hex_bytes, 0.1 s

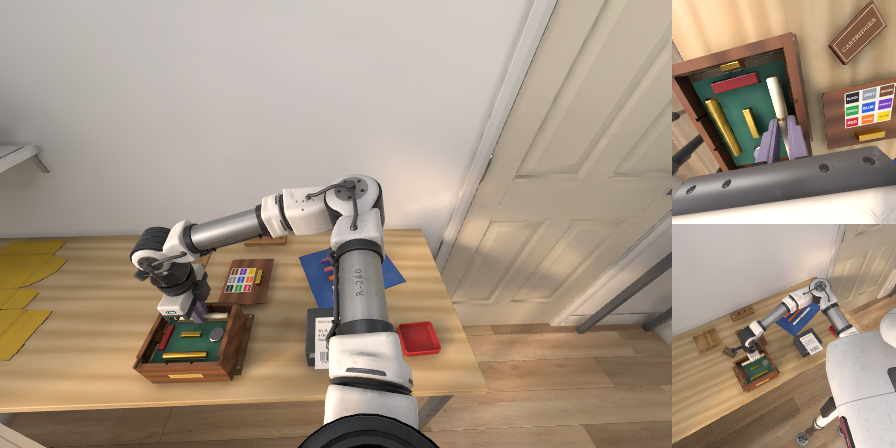R -321 560 320, 0 100 0, -3 0 100, 12. Base. Camera 654, 0 65 76, 100 0 0

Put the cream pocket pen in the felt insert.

80280081D800800800EAB800800800
